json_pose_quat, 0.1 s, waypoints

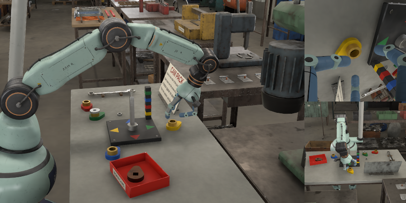R 518 73 63, -38 20 -90, -80 42 43, 59, tips 0 -18 133, 41 24 147, -41 24 147. Base. Camera 186 -1155 640, 17 91 -38, 98 -19 0
{"arm": {"position": [0.518, 0.073, 0.063], "rotation": [0.115, 0.506, -0.834, -0.189], "gripper": 0.059, "thumb": [0.000, -0.018, 0.133], "index": [0.041, 0.024, 0.147], "middle": [-0.041, 0.024, 0.147]}, "base": [0.000, 0.000, 0.000]}

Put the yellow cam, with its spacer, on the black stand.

{"arm": {"position": [0.520, 0.074, 0.043], "rotation": [0.113, 0.501, -0.837, -0.190], "gripper": 0.060, "thumb": [0.000, -0.017, 0.133]}, "base": [0.000, 0.000, -0.001]}
